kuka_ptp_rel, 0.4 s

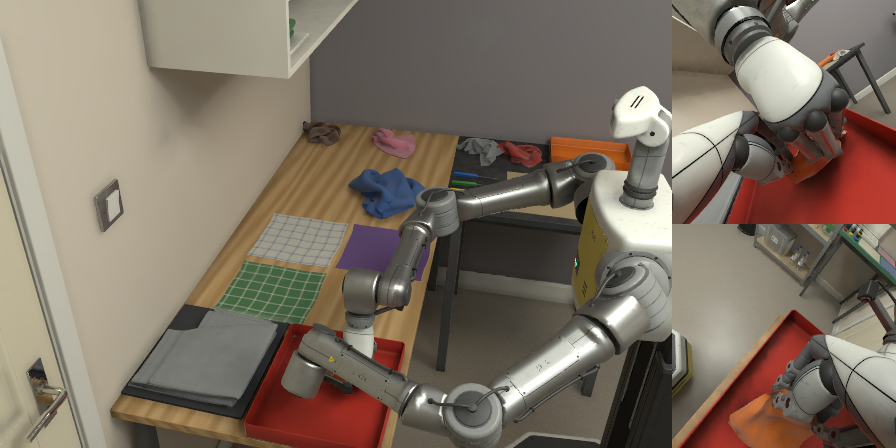R joints 80 7 -73 73 80 -72 -7, 601 181 75, -3 -36 -93, 5 93 -36, 0, tips 16 36 133, 24 51 134, 4 51 135, -12 51 132. L joints 53 46 -42 73 121 -71 -73, 682 176 76, -2 -38 -92, 5 92 -38, 0, tips 18 -49 134, 24 -65 135, 7 -64 135, -11 -60 132. Torso joints 681. Base. Camera 499 1327 1195, 13 -84 -53, -99 -15 0

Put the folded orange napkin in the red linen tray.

R: PTP_REL {A1 0.10, A2 -6.46, A3 -1.21, A4 -9.43, A5 -0.01, A6 2.91, A7 -2.98}
L: PTP_REL {A1 -1.37, A2 -0.35, A3 1.15, A4 -5.52, A5 -0.10, A6 -3.50, A7 -5.14}
